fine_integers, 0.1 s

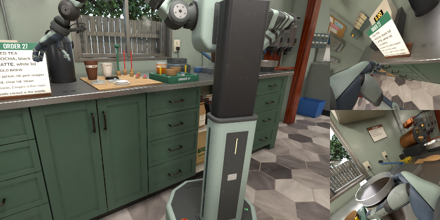R 464 -206 1125, 62 76 -19, 78 -63 0, 77, tips 12 -9 103, 17 84 106, 3 78 106, -10 79 102. L 30 721 1080, 1 0 -100, -35 -94 0, 81, tips 13 22 97, 18 -100 98, 3 -101 99, -11 -101 95. Base. Camera -830 488 1131, 92 -23 -30, -24 -97 1
46411,-20562,112468,-18697,-8987,-15482,7699,1226,-866,10350,1686,8430,10576,295,7756,10645,-1041,7873,10201,2956,72064,108011,-30879,5588,-80,8060,1268,2157,9686,1777,-9995,9755,314,-10063,9867,-1077,-10111,9529,0,0,0

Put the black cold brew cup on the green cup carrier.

46844,-16417,112408,-18393,-9335,-15206,6179,1585,2035,10647,1622,6699,10788,332,7133,10551,-1041,7973,10201,2921,72075,107967,-30881,5589,-88,8060,1253,2144,9701,1768,-9985,9707,322,-10027,9858,-1047,-10034,9594,10,7,2
